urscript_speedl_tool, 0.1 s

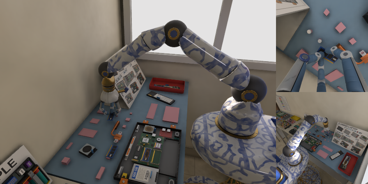R -141 552 754, -1 99 12, -5 12 -99, 11, tips 0 -1 143, 19 8 146, -18 7 146. Base. Camera 1401, 0 50 87, 100 0 0

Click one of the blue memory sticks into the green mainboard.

speedl(in_tool([0.145, 0.131, -0.102, 0.01, -0.01, 0.06]), a=5)
rq_move(255)
set_thumb([0.000, 0.000, 0.000])
set_index([0.000, 0.000, 0.000])
set_middle([0.000, 0.000, 0.000])
set_base([0.000, 0.000, 0.00])
